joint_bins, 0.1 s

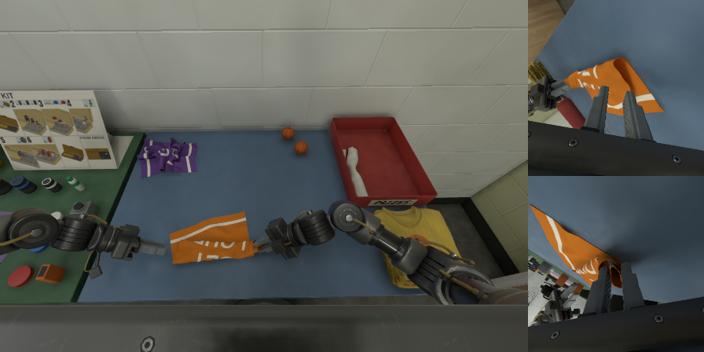R joints 22 25 -54 107 -58 -25 163, 337 13 830, -2 73 -68, -59 -56 -58, 15. L joints 39 74 -84 110 -30 18 78, 321 308 860, 2 -74 -67, 61 54 -58, 20. Torso joints 823. Base. Head 0 54. Camera 123 0 1509, 58 0 -81, 0 -100 0

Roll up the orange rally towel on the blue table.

129 131 128 131 127 129 124 34 129 128 127 127 129 130 85 47 128 128 128 128 128 128
